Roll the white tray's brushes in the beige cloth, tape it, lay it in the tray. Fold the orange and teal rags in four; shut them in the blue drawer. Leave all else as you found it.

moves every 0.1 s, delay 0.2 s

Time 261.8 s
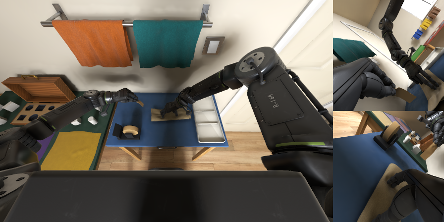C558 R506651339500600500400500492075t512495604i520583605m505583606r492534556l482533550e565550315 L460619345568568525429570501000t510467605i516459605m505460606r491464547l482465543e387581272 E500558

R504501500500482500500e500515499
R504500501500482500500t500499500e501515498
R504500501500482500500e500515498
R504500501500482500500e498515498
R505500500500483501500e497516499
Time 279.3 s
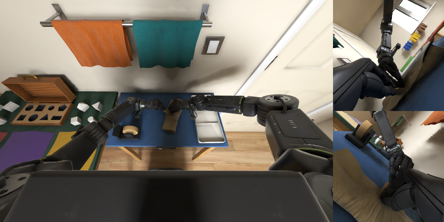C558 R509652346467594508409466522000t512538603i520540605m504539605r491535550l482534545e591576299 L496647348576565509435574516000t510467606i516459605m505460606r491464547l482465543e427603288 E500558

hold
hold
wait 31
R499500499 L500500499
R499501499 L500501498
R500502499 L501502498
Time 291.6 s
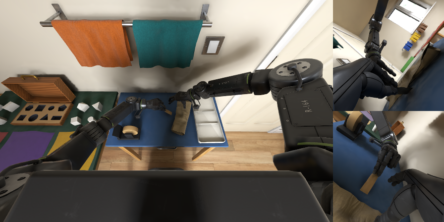C558 R518641353490599503406489532080t513490603i520589604m505589606r492534555l482533550e585550308 L498646348576565509435574516000t514468606i521460605m506462606r492464547l482465543e426603288 E500558

R499499502499500497500
hold
hold
hold
hold
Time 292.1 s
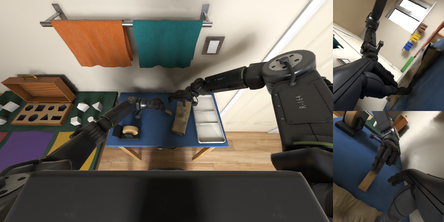C558 R518641355495600502405495532080t513490603i520589604m505589606r492534555l482533550e581548310 L498645348576565509435574516000t514468606i521460605m506462606r492464547l482465543e426603288 E500558

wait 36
L499496499
L499492499
L498487499
L498484498
L497483498
L498484498
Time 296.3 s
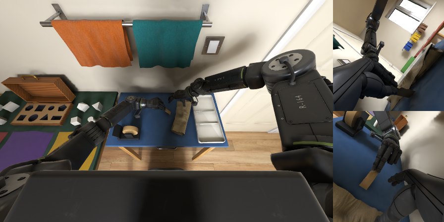C558 R518641355495600501405495532080t513490603i520589604m505589606r492534555l482533550e581548310 L497643348576565509435574516000t514468606i521460605m506462606r492464547l482465543e423602287 E500558

L499488499
L499491499
hold
L500497499
hold
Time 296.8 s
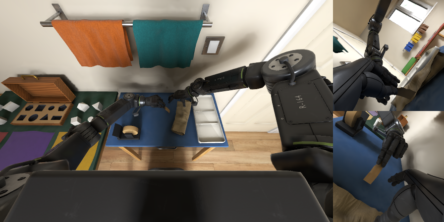C558 R518641355495600501405495532080t513490603i520589604m505589606r492534555l482533550e581548310 L497637347576565509435574516000t514468606i521460605m506462606r492464547l482465543e420601287 E500558

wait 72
R502498499t500504501i500497501m500499500
R505497499501499501500t500509501i500492501m500495500
R509495499501499502500 L500498499
R512494499501498502500t499507500i500494500 L500497498
R515493498501498503500t499506500i500495500m500496500 L501497498
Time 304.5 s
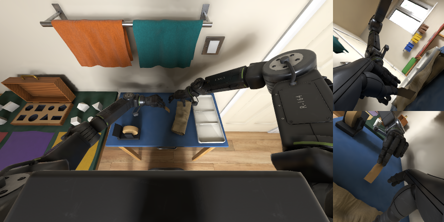C558 R519640355494600502405494532077t513495604i520583605m505587606r492534555l482533550e583548309 L497637347576565509435574516000t514468606i521460605m506462606r492464547l482465543e420601287 E500558

R516493497501498503500t500506500i500495500m500496500 L501497498
R517493497501498504500t500507500i500495500m500496500 L501497498
R517492497501499504500t500506500i500495500m500495500 L500497497
R516493496501499504500t500506500i500495500m500495500 L500497496
R516493495501499505500t500505500i500495500m500495500 L501497496
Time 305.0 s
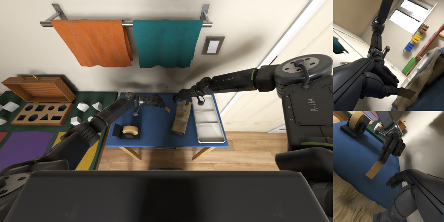C558 R525637354489599503405488529058t513506604i520574605m505580605r492534555l482533550e591549305 L497636347576565509435574516000t514468606i521460605m506462606r492464547l482465543e419601286 E500558

R516495493502498505500t500505500i500495500m500495500 L501496496
R515495493502499506500t500504500i500495500m500495500 L502496495
R514497492502499506500t500504500i500495500m500495500 L503496495
R512498491501500507500t500503500i500495500m500495500 L504496495
R511499489502500507500t500503500i500495500m500495500 L505496494
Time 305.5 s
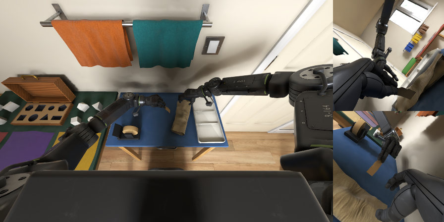C558 R531635352482598505406481527045t513512604i520568605m505573605r492534555l482533550e600552299 L497635346576565509435574516000t514468606i521460605m506462606r492464547l482465543e418601285 E500558

R509500487502500507500t500503500i500495500m500495500 L506496494
R508500484502500506500t500503500i500495500m500495500 L507496493
R507500484502500506500t500503500i500495500m500495500 L508496493
R507500483502500506500t500504500i500495500m500494500 L509496493
R506500483501500506500i500495500m500495500 L510497492
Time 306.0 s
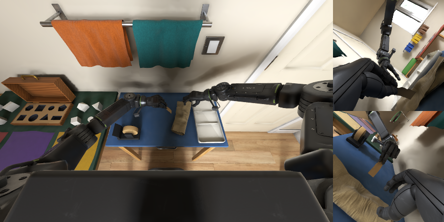C558 R535635347473596508408472526033t513516604i520560605m505565606r492534555l482533550e607557292 L500634344576565509435574516000t514468606i521460605m506462606r492464547l482465543e417602285 E500558

R505500482501500505500t500504500i500495500m500494500 L511497492
R503500482501500505500t500504500i500495500m500494500 L512498491e501499501
R502500481501500505500t500504500i500495500m500494500 L513499491e502500502
R500500482501500504500t500504500i500495500m500494500 L513500491e503501501
R499502483501499503500t500504500i500494500m500494500 L514501491
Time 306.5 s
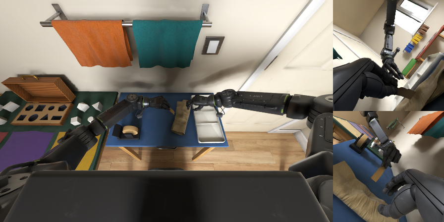C558 R537636340465593510410464526020t513522604i520552605m505556606r492534555l482533550e613561284 L505633341576565509435574516000t514468606i521460605m506462606r492464547l482465543e417602284 E500558

R497503485501499503500t500504500i500494500m500494500 L514503490
R496505485501500503500t500504500i500494500m500494500 L514505490
R496505486t500505500i500495500m500494500 L513505491
R495505488t500505500m500494499 L512505492
R495504491500500501500t500505500m500495499 L510504493
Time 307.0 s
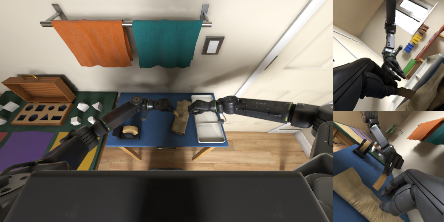C558 R537637333460591511412459525006t513527604i520544606m505548606r492534555l482533550e615564279 L511634337576565509435574516000t514468606i521460605m506462606r492464547l482465543e419604283 E500558

R496503494t500505500 L507504495
R497502495t500505500 L504502497
Rt500503500i500499500 L502501498
Rt500506498i499497499m500497499r500500499
Rt501511496i498494498m500495498r500500498l500500498
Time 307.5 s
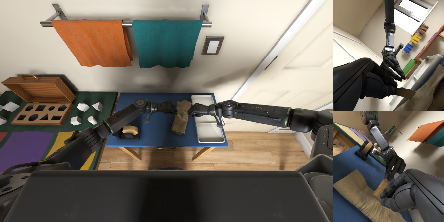C558 R535639330459591511413458525000t513534605i520542606m505542605r492534555l482533550e616566278 L515636335576565509435574516000t514468606i521460605m506462606r492464547l482465543e421605283 E500558

R499499499r500500497l501500498
Rt500503499i499498499m500498499
Rr500500498l501500498
Rr500501498
Rl500501499
hold
